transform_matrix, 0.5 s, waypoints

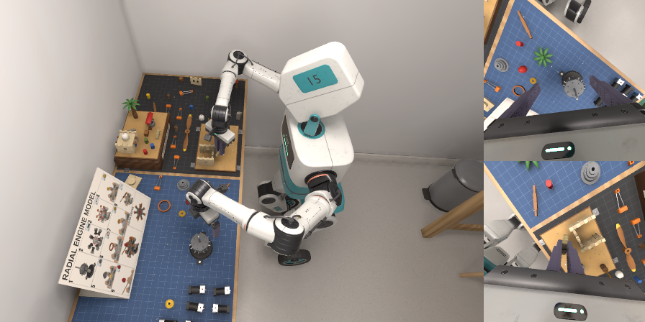R 403 -113 115, 1 1 -100, 70 -72 0, 12. L 481 240 167, 0 0 -100, -59 81 0, 128. Base. Camera 426 681 1314, -8 -52 -85, -100 9 4
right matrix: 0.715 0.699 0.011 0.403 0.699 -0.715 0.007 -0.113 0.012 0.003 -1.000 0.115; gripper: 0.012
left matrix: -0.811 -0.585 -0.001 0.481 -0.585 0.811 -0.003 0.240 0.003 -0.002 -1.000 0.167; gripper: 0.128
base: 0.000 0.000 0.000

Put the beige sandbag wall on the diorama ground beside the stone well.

right matrix: 0.247 0.969 0.006 0.349 0.969 -0.247 0.003 -0.179 0.004 0.005 -1.000 0.072; gripper: 0.008
left matrix: -0.811 -0.585 -0.001 0.481 -0.585 0.811 -0.002 0.240 0.001 -0.001 -1.000 0.167
